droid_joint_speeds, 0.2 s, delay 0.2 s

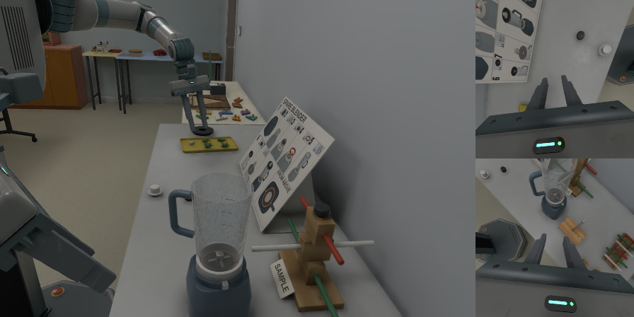R joints 104 80 -113 124 -85 52 -16, 512 -346 274, 28 41 -87, 83 -56 0, 44. L joints 72 86 -91 134 -113 64 1, 434 418 190, 26 -8 -96, -77 -63 -15, 36. Torso joints 787. Base. Camera 709 -596 550, -12 90 -42, 99 15 6

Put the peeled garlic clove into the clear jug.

[0.01, 0.00, 0.00, 0.00, 0.01, 0.01, 0.00, 0.65, 0.08, 0.43, -0.45, -0.20, -0.05, -0.57, 0.21, 0.72, -0.005, 0.000, 0.000, 0.00]
